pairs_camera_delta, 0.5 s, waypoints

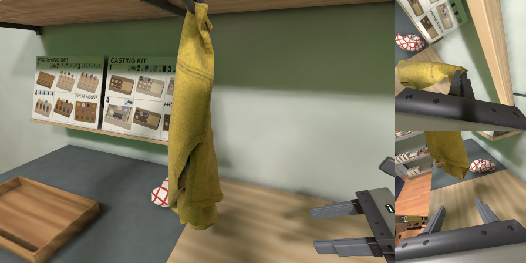R 227 179 354, -76 37 53, 42 -34 84, 70. L -8 -198 289, 43 24 87, 72 -67 -17, 4. Base. Head -6 22. Camera 1307, 0 -93 -37

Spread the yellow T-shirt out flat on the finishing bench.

R: position x=-15 y=+3 z=-1 rotation rx=+0.9 ry=+0.0 rz=+2.5 | L: position x=-6 y=+6 z=+2 rotation rx=-10.7 ry=-2.4 rz=-15.3 grip=-1 | base forward=+0 left=+0 turn_left=+0.0 | head pan=+0.0 tilt=+0.3
